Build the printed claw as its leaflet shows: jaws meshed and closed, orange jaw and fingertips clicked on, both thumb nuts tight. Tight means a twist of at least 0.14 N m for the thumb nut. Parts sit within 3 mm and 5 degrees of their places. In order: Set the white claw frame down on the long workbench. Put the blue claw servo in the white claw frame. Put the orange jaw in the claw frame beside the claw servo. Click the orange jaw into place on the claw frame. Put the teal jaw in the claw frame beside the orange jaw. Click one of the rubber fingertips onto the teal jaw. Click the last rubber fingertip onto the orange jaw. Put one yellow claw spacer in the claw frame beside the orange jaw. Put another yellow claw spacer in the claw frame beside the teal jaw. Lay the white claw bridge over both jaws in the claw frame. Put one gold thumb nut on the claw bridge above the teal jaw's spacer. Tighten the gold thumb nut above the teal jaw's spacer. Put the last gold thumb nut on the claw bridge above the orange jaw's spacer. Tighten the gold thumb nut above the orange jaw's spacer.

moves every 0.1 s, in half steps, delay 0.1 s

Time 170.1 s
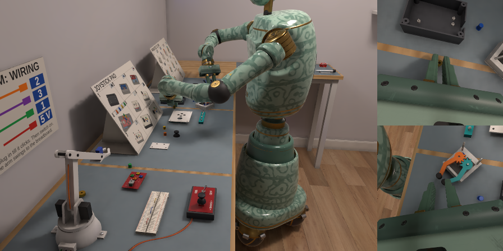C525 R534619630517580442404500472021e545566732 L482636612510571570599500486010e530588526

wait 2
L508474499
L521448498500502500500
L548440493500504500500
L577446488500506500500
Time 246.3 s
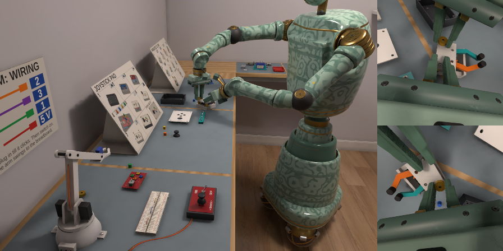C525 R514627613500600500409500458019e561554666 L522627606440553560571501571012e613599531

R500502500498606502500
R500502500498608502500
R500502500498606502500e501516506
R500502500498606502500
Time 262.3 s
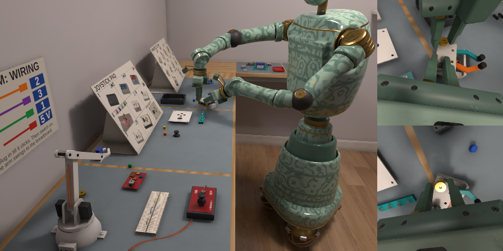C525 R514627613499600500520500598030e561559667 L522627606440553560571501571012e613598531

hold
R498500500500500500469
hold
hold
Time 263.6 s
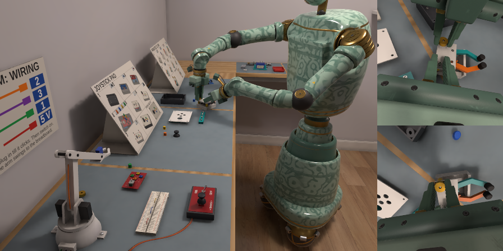C525 R514627613499600500570500572020e562560667 L522627606440553560571501571012e613598531

R498500498498562502500
R498502498498562502500e502514502
R498502498498558502500
R498502498498544500500
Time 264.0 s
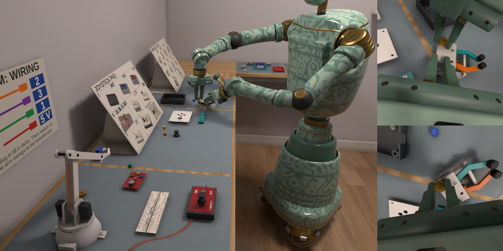C525 R514627613499600501594501533020e562562667 L522627606440553560571501571012e613598531

R498502498498530500500
R498502498500524502500
R498500500500500500500
hold
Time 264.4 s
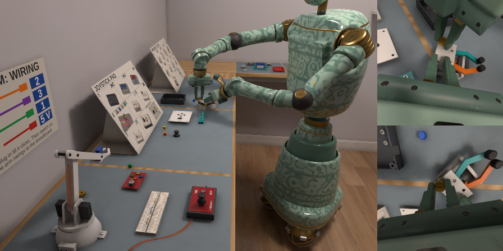C525 R514627612499600501599501513020e562563667 L522627606440553560571501571012e613598530

hold
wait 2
R498500500500502500500
R498500502500514500500
R498500502500524500500
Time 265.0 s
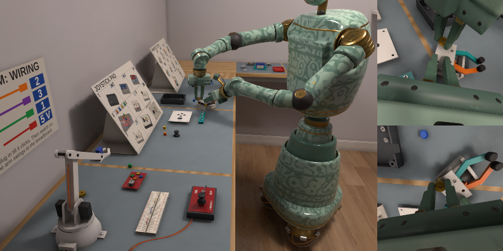C525 R514627612500600501599500516020e562563667 L522627606440553560571501571012e613598530

R498500500500520500500
hold
hold
R498500500498502502511
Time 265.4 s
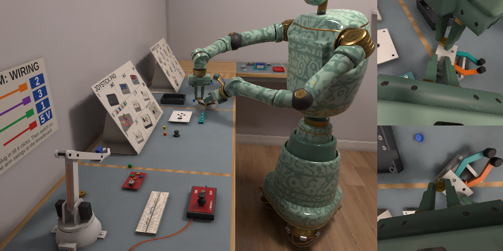C525 R515627613500600501600500506020e562563667 L522627606440553560571501571013e613598531

hold
R498502500500502500500
hold
R500498498 L504516501
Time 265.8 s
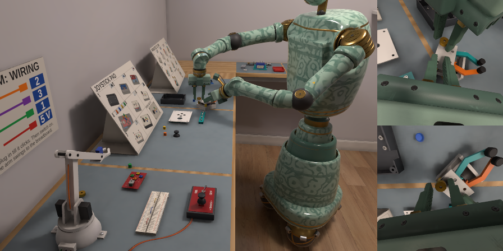C525 R514627613499600500600501505031e562563667 L522627606440553560571501571013e613598530

R500490500 L502502500
R500482500 L502486498
R500474500 L507470495
R502470500 L512462490
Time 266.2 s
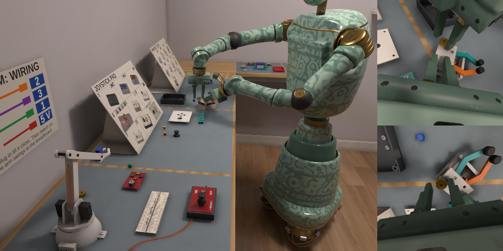C525 R514625613500600500600500505031e562562667 L522625606440554559571500571012e613598530

R502476500 L524472478
R500486500 L534486468
L525494476
hold
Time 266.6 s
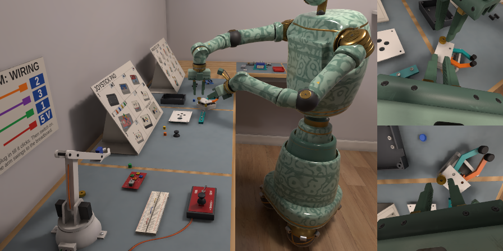C525 R514620612499600500600501505031e561559668 L527620600440554559571500571012e615597523

hold
hold
R501490506504492501507 L503476486498498500500
R499480514506482501500 L505450470496496497500
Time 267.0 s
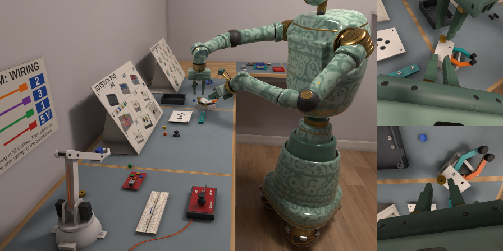C525 R514620613500600501600500506031e561559668 L528620600441555559571500571012e616597522

R496472522508474501500 L508430457497492495500
R495468528512470502500 L507418448497492495500
R495466530514468503500 L506412444495492493500
R495466530514466503500 L506408442495490493500
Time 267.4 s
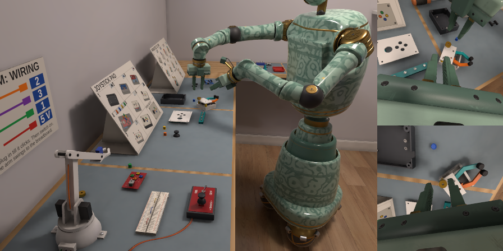C525 R513614618497600508597501526038e561554669 L529604589439558554567500575012e615589514

R495464530511466504500 L508406443495490493500
R495464530511466506500 L508408443495492493500
R493466527511466506500 L508408443495492493500
R493466527511466506500 L508406443495490493500
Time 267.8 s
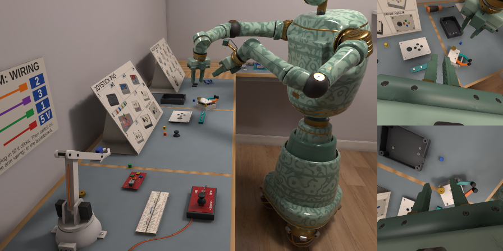C525 R512606624490598515586501551038e561547674 L530583577438563547561500579012e614576506

R493464527511466506500 L508408443495490493500
R493464527511466508500 L508410445495490493500
R491464527509466508500 L506408444495492493500
R491464527509466508500 L508412447495492493500
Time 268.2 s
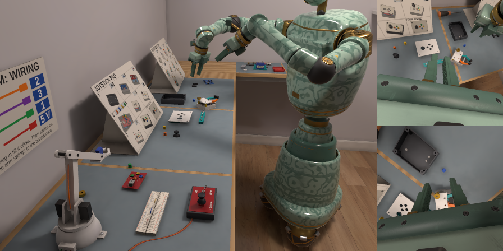C525 R510599630480596519570501572038e562541679 L531563564438567540555500584012e614561500

R493466527508466510500 L507424452497492495500
R493466525506466511500 L506442465499494496500
R491464525506466511500 L503468482
R491464525506468509500
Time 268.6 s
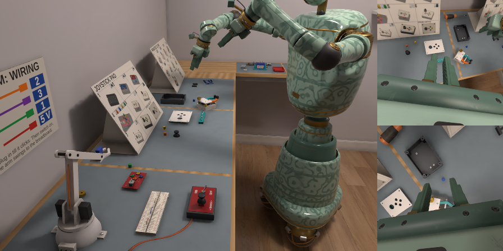C525 R508591636467593517548501588038e564536688 L532548554439570536551499586012e615548498

R491464525504468511500 L500500500
R494466523504466511500
R494464523504466513500
R492464523502466513500
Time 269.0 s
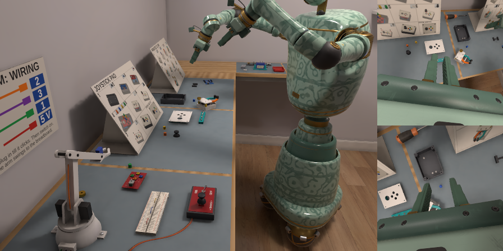C525 R506584642456589511524500597038e567532697 L532548554439571536551499586012e615548498

R492464523502466513500
R494464521502466513500
R494464521500466512500
R494464521498468512500
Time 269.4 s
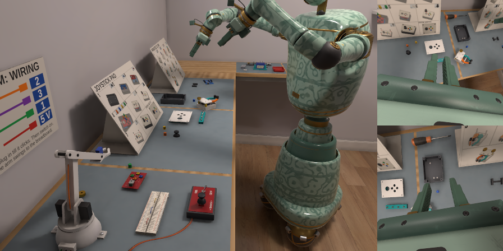C525 R504576646446584499497500600038e572532707 L532548554439571536551499586012e615548498

R494464521498468512500
R494464521498466512500
R496464522496466511500
R496464522496466511500
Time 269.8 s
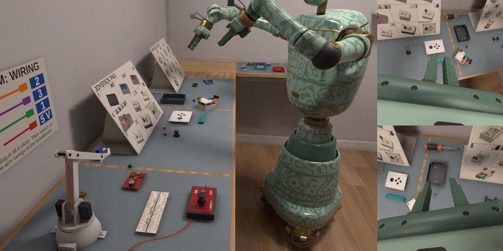C525 R503568651441579483472500596038e578533717 L532548554439571536551499586012e615548498

R496466522494466511500
R496466520494468511500
R497470518494474511500
R497478514495480507500
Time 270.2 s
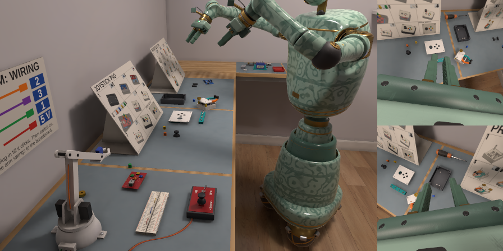C525 R502560655441573465449500586038e584536724 L532548554439571536551499586012e615548498

R499486506497488504500
hold
hold
R502500500
hold
